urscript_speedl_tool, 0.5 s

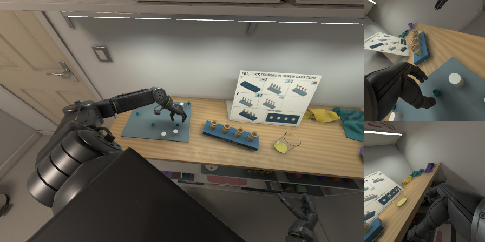R 431 554 57, 2 34 94, 100 1 -2, 81, tips 13 -10 103, 18 89 104, 4 90 105, -11 90 102, -24 88 86. L -23 557 441, 0 100 0, -100 0 5, 44, tips 12 -11 105, 20 -67 106, 6 -68 106, -8 -34 55, -18 -33 50. Base. Head 36 52. Camera 1473, 0 79 61, 100 0 0

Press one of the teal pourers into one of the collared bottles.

speedl(in_tool([0.000, 0.000, 0.000, 0.00, 0.00, 0.00]), a=5) # right
rq_move(0) # right
set_thumb([0.000, 0.000, 0.000]) # right
set_index([0.000, 0.000, 0.000]) # right
set_middle([0.000, 0.000, 0.000]) # right
set_ring([0.000, 0.000, 0.000]) # right
set_little([0.000, 0.000, 0.000]) # right
speedl(in_tool([-0.001, 0.000, 0.002, 0.00, 0.01, 0.00]), a=5) # left
rq_move(114) # left
set_thumb([0.000, 0.000, 0.000]) # left
set_index([0.000, 0.000, 0.000]) # left
set_middle([0.000, 0.000, 0.000]) # left
set_ring([0.000, 0.000, 0.000]) # left
set_little([0.000, 0.000, 0.000]) # left
set_base([0.000, 0.000, 0.000])
set_head([0.00, 0.00])
